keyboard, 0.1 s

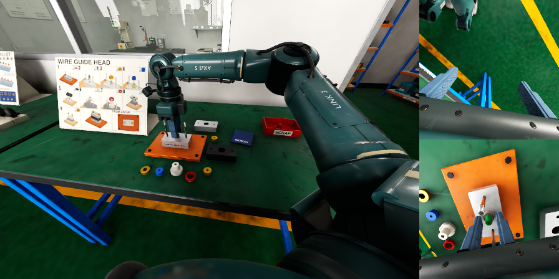R -119 276 413, 0 100 0, 15 0 99, 26. L -452 105 -61, 0 100 0, -88 0 -47, 110. Base. Head -28 37. Camera 345, 0 60 80, 100 0 0

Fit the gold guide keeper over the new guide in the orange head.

R> z4
